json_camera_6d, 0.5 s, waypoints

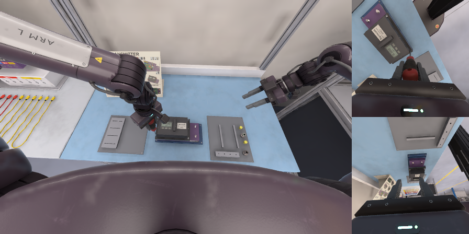R 325 -71 533, -67 37 65, -1 87 -50, 48. L -106 33 519, 0 50 87, -66 65 -37, 33. Base. Head 0 60. Camera 692, 0 -49 -87
{"right": {"position": [0.325, -0.071, 0.533], "rotation": [0.746, 0.336, 0.575, -0.005, 0.866, -0.500], "gripper": 0.048}, "left": {"position": [-0.106, 0.033, 0.519], "rotation": [0.752, 0.574, -0.324, -0.659, 0.652, -0.375], "gripper": 0.033}, "base": [0.000, 0.000, 0.000], "head": [0.001, 1.051]}

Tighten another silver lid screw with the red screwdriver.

{"right": {"position": [0.325, -0.071, 0.533], "rotation": [0.746, 0.336, 0.574, -0.005, 0.866, -0.500], "gripper": 0.048}, "left": {"position": [-0.106, 0.030, 0.513], "rotation": [0.995, -0.090, 0.052, 0.104, 0.867, -0.488], "gripper": 0.000}, "base": [0.000, 0.000, 0.000], "head": [0.002, 1.051]}
